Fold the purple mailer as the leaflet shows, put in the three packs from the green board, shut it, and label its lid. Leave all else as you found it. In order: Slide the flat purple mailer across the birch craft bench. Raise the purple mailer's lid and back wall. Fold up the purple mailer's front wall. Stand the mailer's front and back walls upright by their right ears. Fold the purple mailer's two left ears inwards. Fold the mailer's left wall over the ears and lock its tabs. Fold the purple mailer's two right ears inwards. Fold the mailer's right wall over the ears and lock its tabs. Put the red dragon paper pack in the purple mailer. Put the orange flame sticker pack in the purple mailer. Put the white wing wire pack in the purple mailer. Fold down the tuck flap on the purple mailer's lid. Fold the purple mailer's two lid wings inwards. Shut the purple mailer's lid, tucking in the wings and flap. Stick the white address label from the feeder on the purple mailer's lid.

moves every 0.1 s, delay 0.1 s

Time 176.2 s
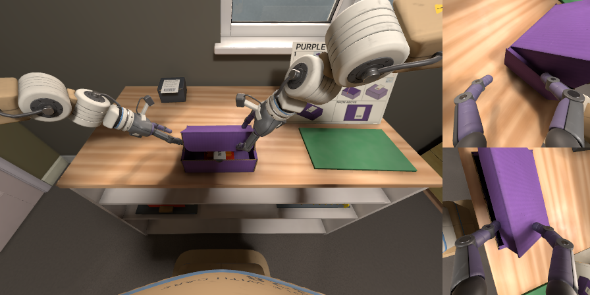C550 R516586332463586534528475593055t500465645i500536646e590502291 L461601346563571531563477426086t500552646i500449647e382530284 E500550

R500514492510500502500t500502500i500495500
R501510491499498503500t500499500i500501500
R501506492490496504500t500496500i500503500
R501503494487495503500t500495500i500502500
R501501495488496502500 L500501498
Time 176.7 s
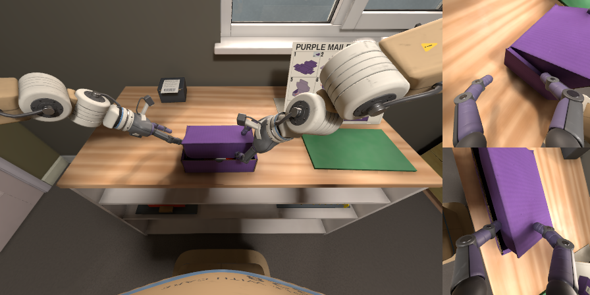C550 R516592329459581542529468590057t500465646i500539646e592506293 L461601346563571531563477426086t500552646i500449647e382530284 E500550

R501500497493498501500i500499500 L497498498
R499501497495499501500t500501500 L493494498t500498500
R497505495492500500500t500506500i500491500 L486489497
R494508494489501499500t500507500i500489500 L482484496t500499500
R494509494486501500500t500506499i500488499 L482484494t500501500
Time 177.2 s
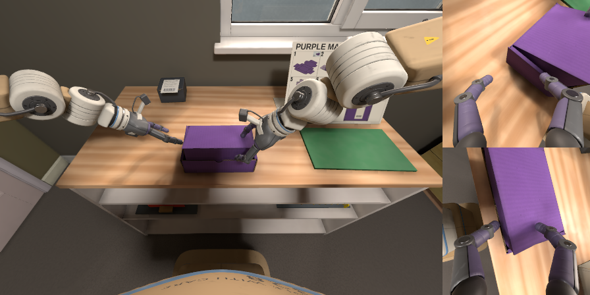C550 R516593327456585529526482595062t500463646i500542646e593507292 L458599345562572532564478426084t500550646i500449647e380529281 E500550

R496509495484501502500t500507499i500486499 L486486495
R498509497483502503500t500508499i500486498 L494492497
R500508498485501504500t500497501i500499501
R500505498i500503502
R501502497497500501500i500507503
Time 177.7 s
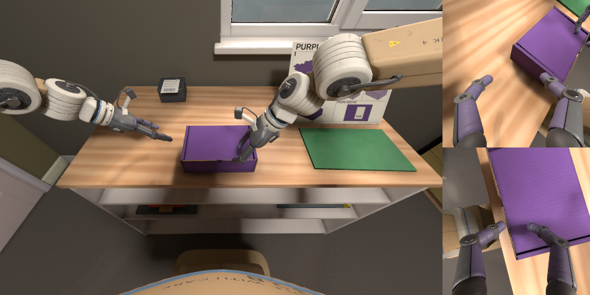C550 R514597325454589507529508596037t500473645i500527644e591513296 L452594343561572532564478426085t500551646i500449647e377527277 E500550

Ri500508503
Ri500508503
Ri500508503
Ri500509503
Ri500510503
Ri500511503
Ri500512503
hold
Ri500513503 L501498500
Ri500514503
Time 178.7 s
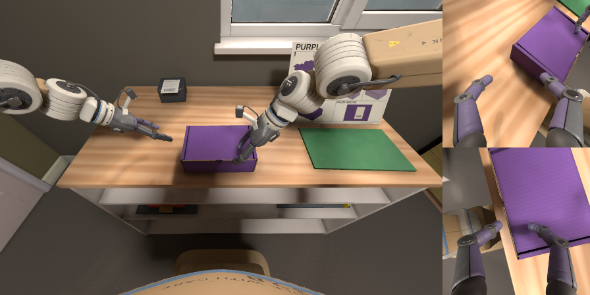C550 R513597325453588505529509595045t500467646i500529646e592513296 L452594344561572532564478426085t500551646i500449647e377527278 E500550

hold
Ri500515503 L501499499
Ri500516503
Lt500497500i500503500
R501496500498502500500i500517503 L497495502499498497500t500488500i500511500
R502486500496504500500t500503500i500507503 L492491505498494494500i500511500
R504483501494509500500t500505500i500496500 L487492508497490491500i500511500
R507485500492514501500t500505500i500496498 L484497509497488489500t500496500i500512500
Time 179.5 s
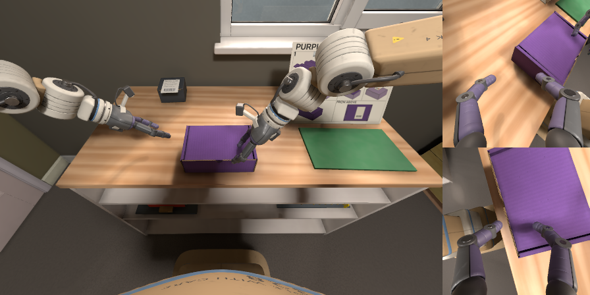C550 R514595325454589504531512594056t500468646i500540649e592512295 L451592345563570533566475429067t500541646i500457647e376528276 E500550

R508490499491516501500t500505500i500492498 L483500510497488488500t500490500i500512500
R509493500491516500500t500505500i500493499 L483501511497487488500t500489500i500512500
R508495501491516500500t500505500i500494499 L482501511497487488500t500488500i500512500
R508495500491516501500t500505500i500494500 L482500511497487488500t500494500i500506500
R508495500490516501500t500505500i500495500 L483500511497487488500t500494500i500505500
